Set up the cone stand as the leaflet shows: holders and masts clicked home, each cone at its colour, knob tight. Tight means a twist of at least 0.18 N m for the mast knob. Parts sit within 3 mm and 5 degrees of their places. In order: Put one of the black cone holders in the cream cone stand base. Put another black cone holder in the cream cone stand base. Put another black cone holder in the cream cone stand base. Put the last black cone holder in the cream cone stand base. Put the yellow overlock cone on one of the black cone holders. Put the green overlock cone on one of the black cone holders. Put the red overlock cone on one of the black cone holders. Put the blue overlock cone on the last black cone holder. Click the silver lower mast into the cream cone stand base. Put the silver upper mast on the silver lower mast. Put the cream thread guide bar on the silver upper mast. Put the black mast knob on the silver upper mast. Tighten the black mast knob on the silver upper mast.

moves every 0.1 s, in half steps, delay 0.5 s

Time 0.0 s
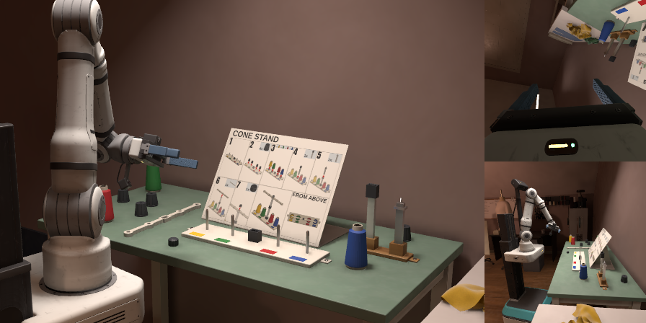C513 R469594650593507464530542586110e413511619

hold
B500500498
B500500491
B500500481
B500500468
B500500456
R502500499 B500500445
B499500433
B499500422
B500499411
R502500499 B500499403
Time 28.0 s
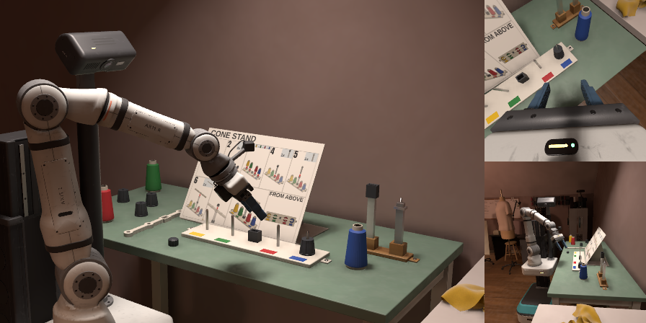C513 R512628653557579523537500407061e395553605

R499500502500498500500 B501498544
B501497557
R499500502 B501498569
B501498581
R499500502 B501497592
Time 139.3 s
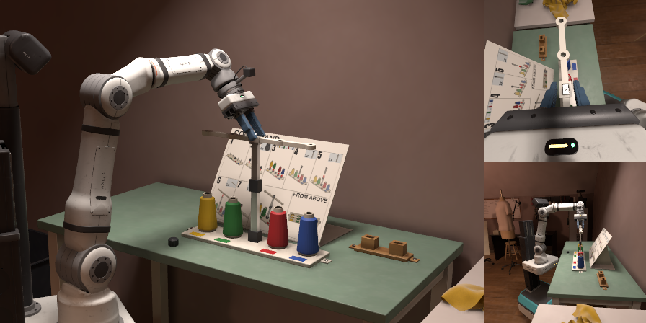C513 R513590694550579465444499417036e421554645

R474454509500498500500
R455452498503488503500
R442464477505478505500
R441482467504470507500
R448502471503466511500
R455516475505464512500
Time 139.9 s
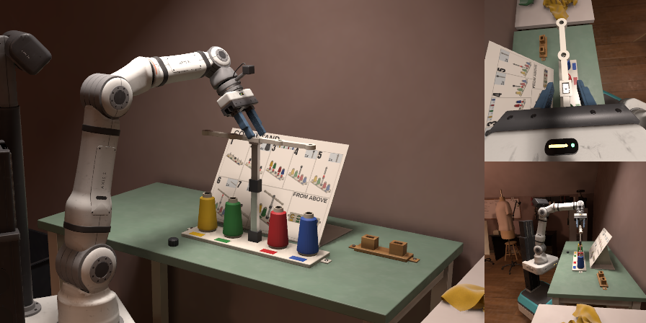C513 R512586695550579465444499417045e421554645

R457522475505466512500
R456528479503466511500
R458534488501464513500
R459538490501464513500
R460542493501464513500
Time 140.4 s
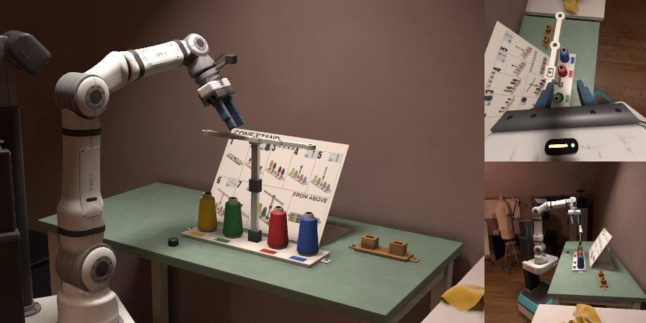C513 R498581690551584480465499406045e410552632

R461546497501464513500
R463546500501464513500
R464548502499466512500
R468550503497466512500
R469550506497464512500
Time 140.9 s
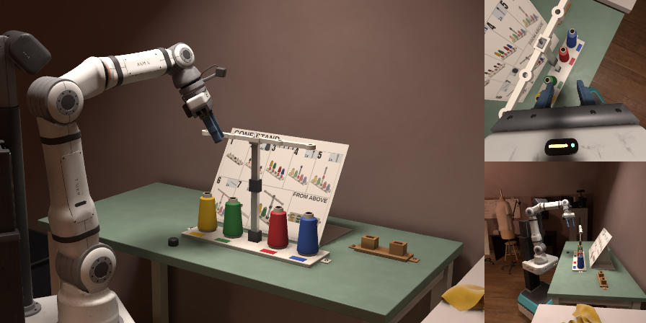C513 R487590686546589498497499400045e399553619

R469550506497464512500
R469550506495464511500
R471550508493466510500
R473552509493466510500
R473552509493464510500
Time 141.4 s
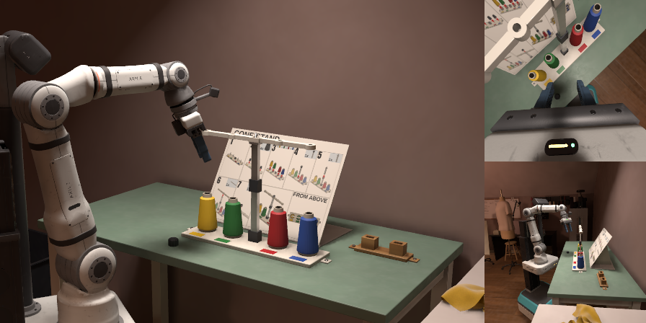C513 R478603686534593510529499404045e392555613

R473552507493464510500
R473552507491464510500
R475552507491466510500
R477552508491466508500
R477552508490464507500
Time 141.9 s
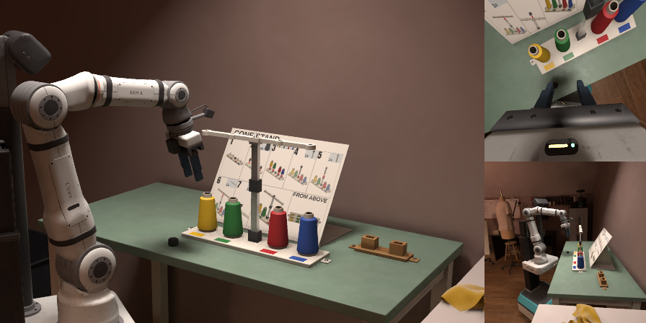C513 R470616689521597514558499419045e392555613

R477552508490464507500
R477552508490466505500
R479554507490466505500
R479558509489466503500
R481564509489468503500
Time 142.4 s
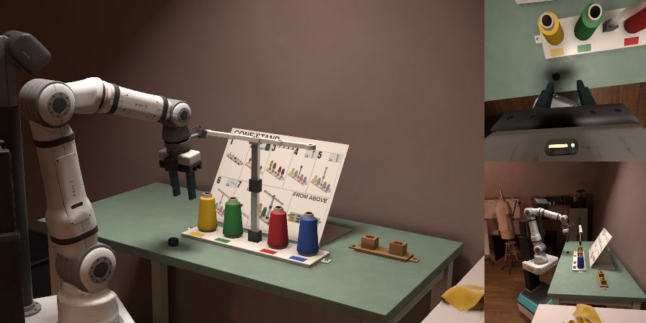C513 R463630691508599511581500442045e395554615

R483562508493478502500
R488554505498488501500
R493532502
hold
hold
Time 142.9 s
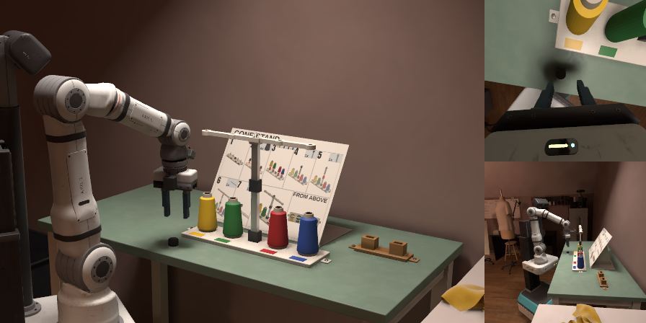C513 R457645693501600502595500470045e402552621

R500500500
R500504500
R500522500
R500540500498500501500
R499544502
R499538502
